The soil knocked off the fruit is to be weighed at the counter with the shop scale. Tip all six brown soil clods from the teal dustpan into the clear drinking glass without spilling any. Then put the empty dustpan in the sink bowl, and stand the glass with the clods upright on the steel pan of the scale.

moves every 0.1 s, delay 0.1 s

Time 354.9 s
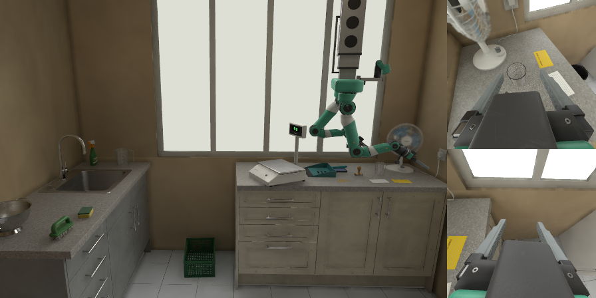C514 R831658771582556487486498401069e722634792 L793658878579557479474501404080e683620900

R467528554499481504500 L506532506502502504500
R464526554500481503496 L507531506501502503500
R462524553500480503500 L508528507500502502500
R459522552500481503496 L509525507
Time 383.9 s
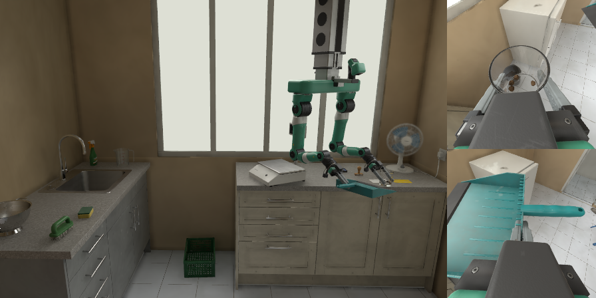C514 R668660678539554426412500453003e613636776 L752671733537560429411500454074e698635829

B492439471
B492437470
B492436469
B491434468
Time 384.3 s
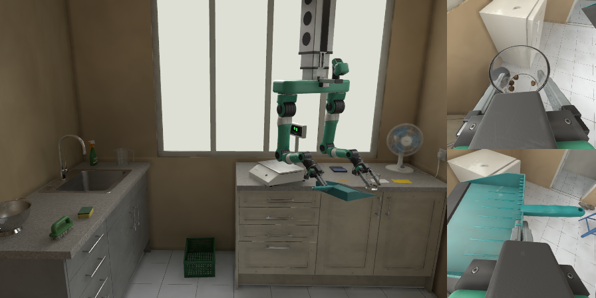C514 R633660669532554423408500461003e586636772 L722672716531560426408500462074e676635817

B490432466
B490430466
B491429465
B491427465
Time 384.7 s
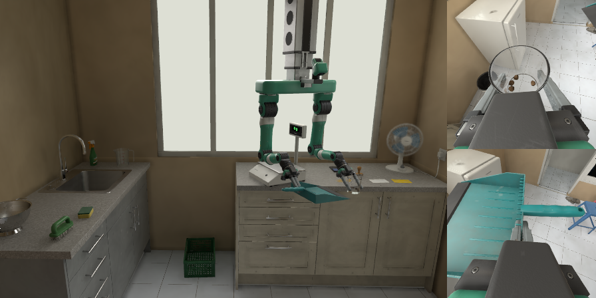C514 R592660663525554420404500470003e556636770 L686672701523560423404500471074e650635806

B490426464
B489425463
B489424463
B489424463
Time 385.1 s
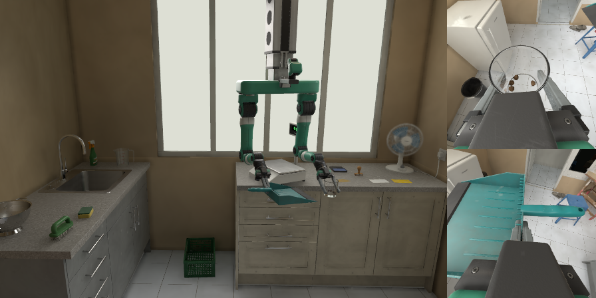C514 R548660661516554418402500481003e523636772 L645672689515560421402500482074e620635797

B489423463
B489422462
B490422462
B490422462
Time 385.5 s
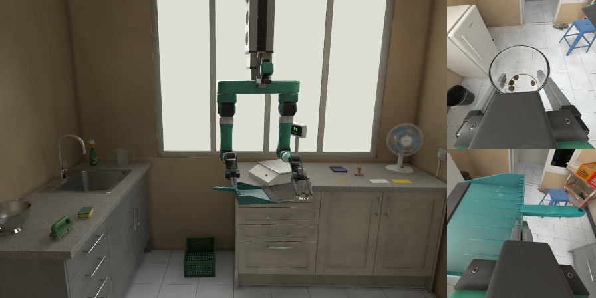C514 R503660664507554416400500492003e490636777 L602672681506560420400500493074e589635791

B489422462
B489422462
B489423462
B489423462
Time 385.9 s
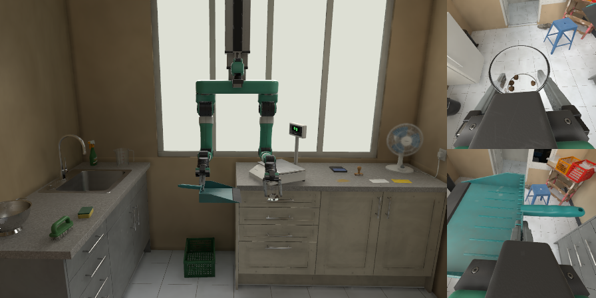C514 R457660673497554416400500503003e457636785 L557672678497560420400500504074e557635788

B489424463
B490425463
B490426464
B490426464
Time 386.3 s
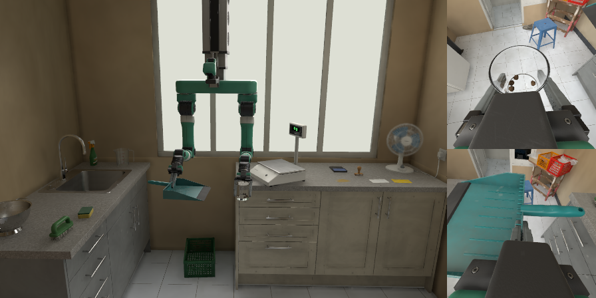C514 R414660685488554417401500514003e427636797 L514672680488560421401500515074e526635789

B490427465
B490429465
B490431466
B491433467
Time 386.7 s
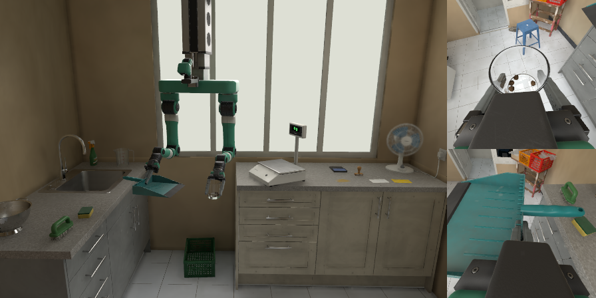C514 R374660702479554419403500524003e399636812 L474672686480560422403500525074e497635794

B492434468
B492436469
B492438470
B492441471
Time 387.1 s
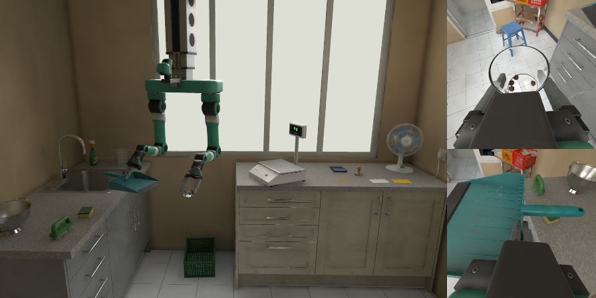C514 R340660720472554421406500533003e376636827 L437672695473560425406500534074e472635800

B492443472
B493445473
B493447475
B494450476
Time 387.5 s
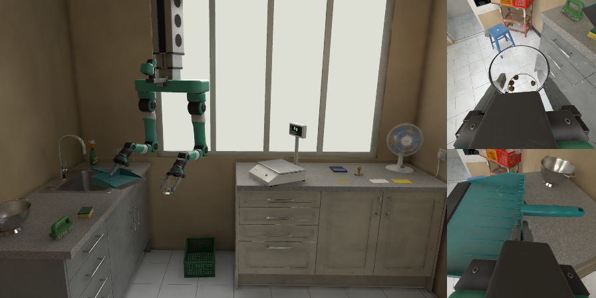C514 R312660739465554424409500541003e357636842 L407672706467560427409500542074e450635807

B494453477
B495456478
B495459480
B495462482
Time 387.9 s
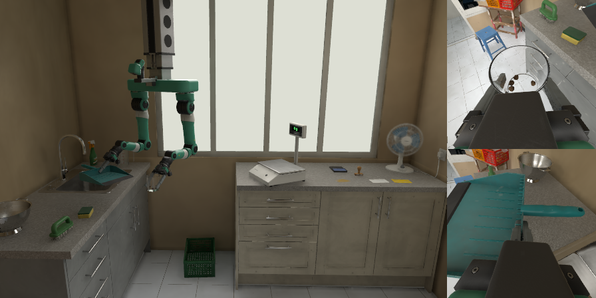C514 R290660756460554426412500547003e342636855 L383672716462560429412500548074e433635814

B496465483
B496469484
B497472486
B497475488
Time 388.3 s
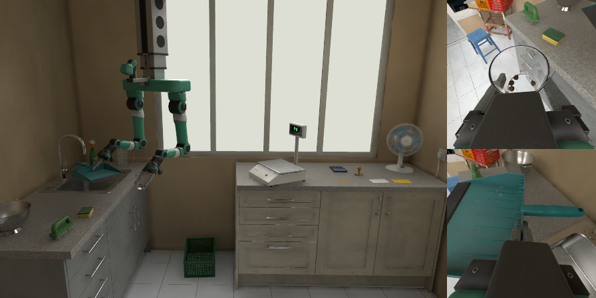C514 R275660769457554428414500551003e332636865 L366672725458560431415500552074e422635820

B498478490
B498481491
B498485492
B498488494
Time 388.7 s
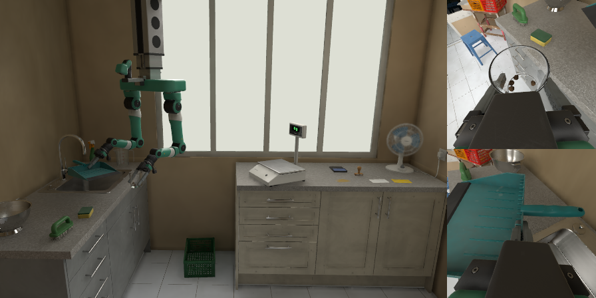C514 R266660777455554429416500554003e327636872 L355672731456560433416500554074e415635824

B499492496
B500495498
hold
hold
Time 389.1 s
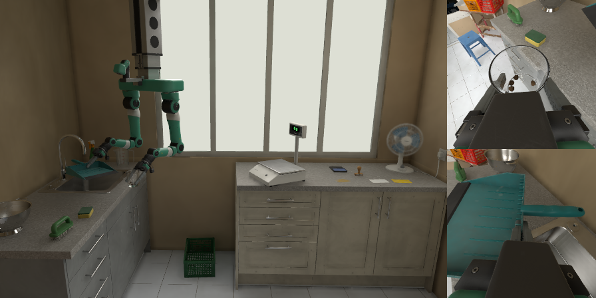C514 R263660780454554430416500555003e325636873 L352672733456560433417500555074e413635825

hold
R500501500 L500501500
R500507500e500507500 L500507500e500507500
R500516500e500516500 L500516500e500516500
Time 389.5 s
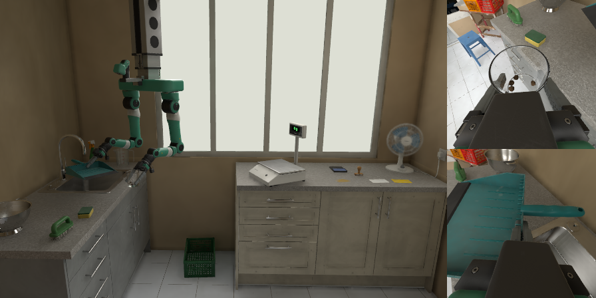C514 R263660780454554430416500555003e325636873 L352672733456560433417500555074e413635825

R500524500e500524500 L500525500e500524500
R500529500e500527500 L500529500e500527500
R500529500e500527500 L500529500e500527500
R500524500e500527500 L500524500e500527500
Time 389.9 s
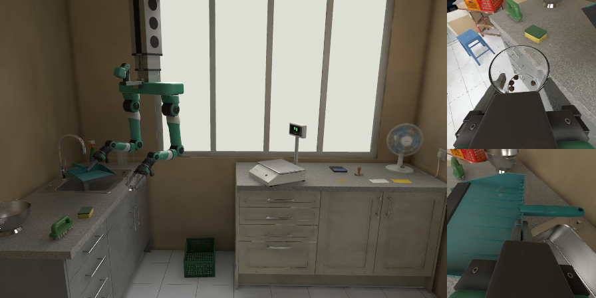C514 R263669780454555430416500555003e325645873 L352680733456560433417500555074e413644825

R500515499e499521499 L500515500e500521500
R500506499
hold
hold
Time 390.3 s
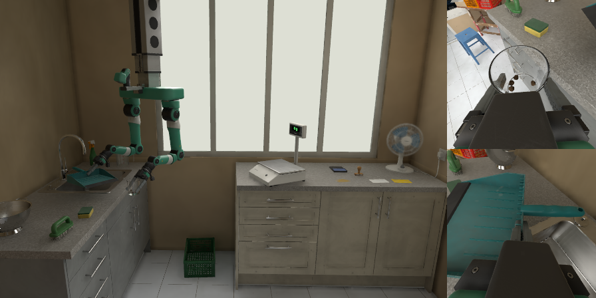C514 R263674780454554430416500555003e325650873 L352685733456560433417500555074e413649825

R499501505499502500500
R497502511499504500500
R494505522499507499500
R491507532500510499500
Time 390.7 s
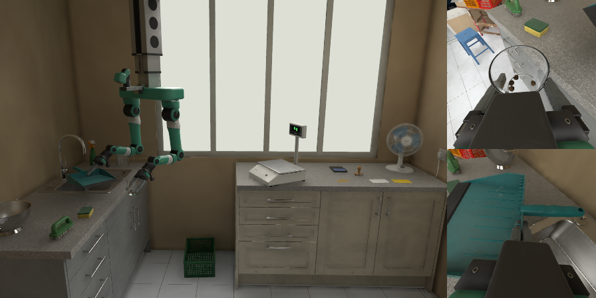C514 R263674782452554431418500557003e326650875 L352685733456560433417500555074e413649825

R488509543500514499500
R487511550500517500500
R486512555499519500500
R486513557499519500500
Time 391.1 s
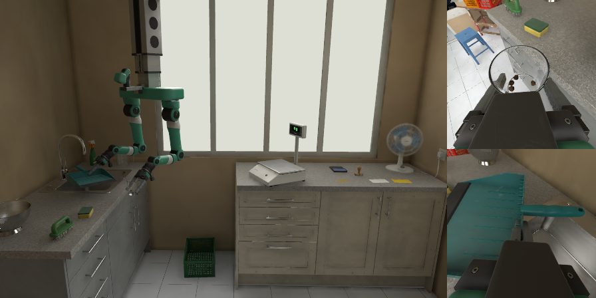C514 R259678797442555440428500570003e333648883 L352685733456560433417500555074e413649825

R485513558500519500500
R485513558500519500500
R485512558500519500500
R486512558500519500500
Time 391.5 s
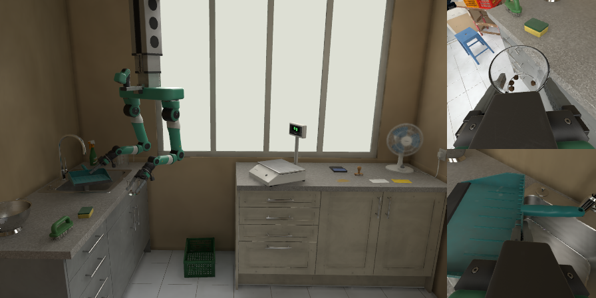C514 R254682816430555454445500584003e341646887 L352685733456560433417500555074e413649825

R486513558500519500500
R487513558500519500500
R487516555500518499500
R489519551500517498500
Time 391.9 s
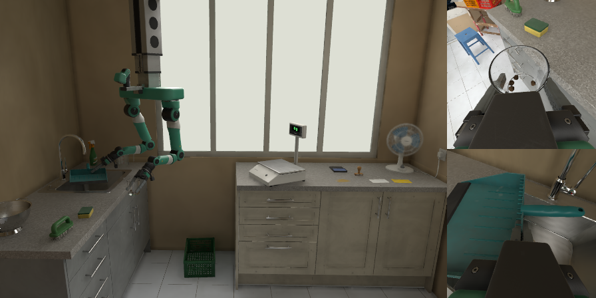C514 R249686835422555470465500594003e349644885 L352685733456560433417500555074e413649825

R491527541501514496500
R494535531501511494500
R497544519502506491500
R499550509502503488500
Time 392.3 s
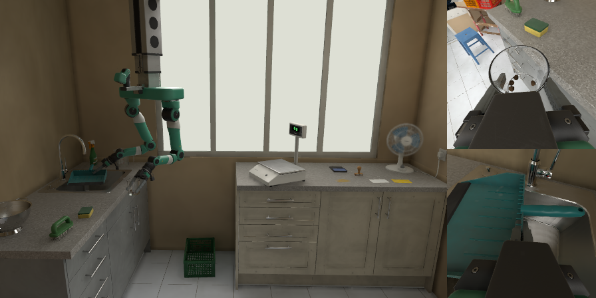C514 R246696849421559483480500598003e349645879 L352685733456560433417500555074e413649825

R502551503502501486500
R503548501502501485500
R504543500502500484500
R504539500502500484500
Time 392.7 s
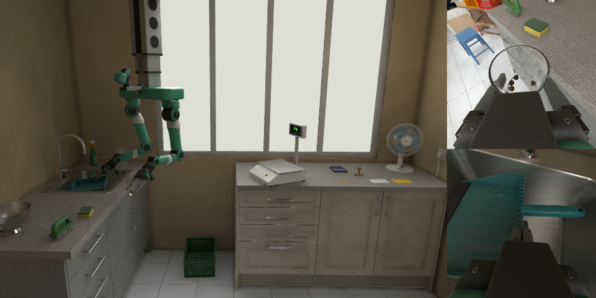C514 R246713851431571487481500598003e342647876 L352685733456560433417500555074e413649825

R503534499501500485500
R502531500501500487500
R502528500501500490500
R502525500501500493500
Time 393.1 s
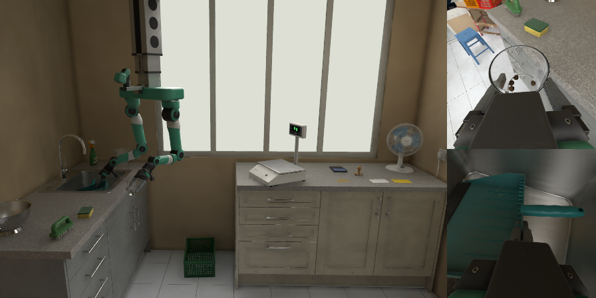C514 R247725851444582489481500598003e334649873 L352685733456560433417500555074e413649825

R501522499
R501520499
R502522500
R502522500
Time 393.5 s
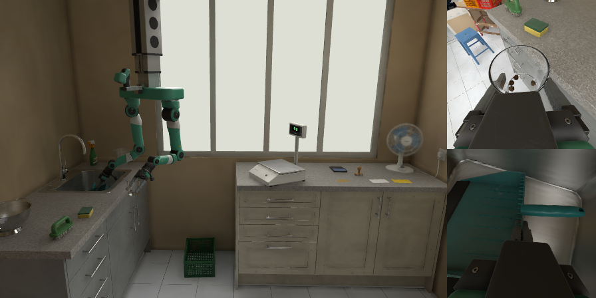C514 R247733851446584490481500598003e330650872 L352685733456560433417500555074e413649825

R501521500
R500520500
R501519500
R500517499
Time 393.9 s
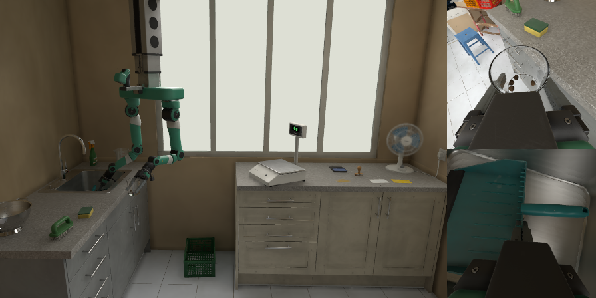C514 R247740851447584490481500598003e326650871 L352685733456560433417500555074e413649825

R500513500
R501509499
hold
R500503499
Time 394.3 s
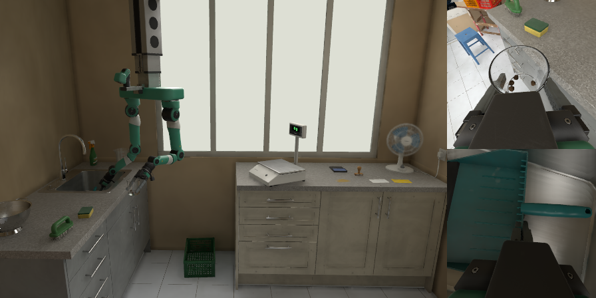C514 R247743851447584490481500598003e323650870 L352685733456560433417500555074e413649825

hold
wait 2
R500501500500500500527
R499499501
R498496501
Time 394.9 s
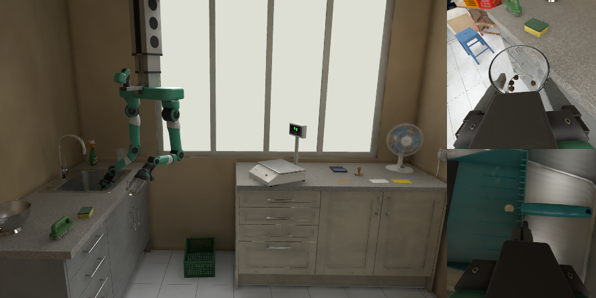C514 R247744851447584490481500598016e323650870 L352686733456560433417500555074e413649825

R497490500
R497483499
R496475499500500501500
R494465499500500503500
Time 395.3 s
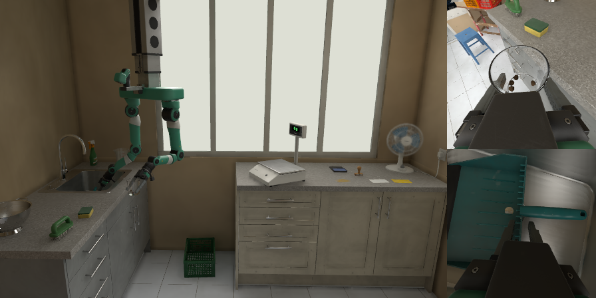C514 R246739851447584490481500598030e326650871 L352685733456560433417500555074e413649825

R492457498500500505500
R491450498499500509500
R490445497498500512500
R492440496497499515500
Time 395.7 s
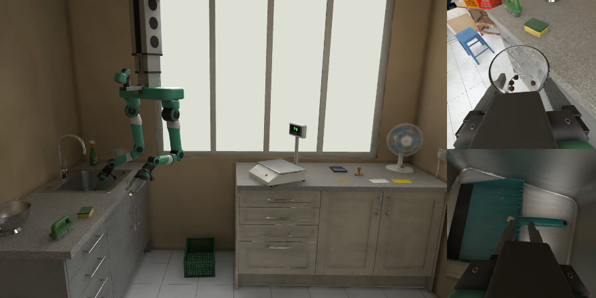C514 R244723850440579489482499598030e334649873 L352685733456560433417500555074e413649825

R495438494497498516500
R504440488496494515500
R514444482496491513500
R526450474496486511500
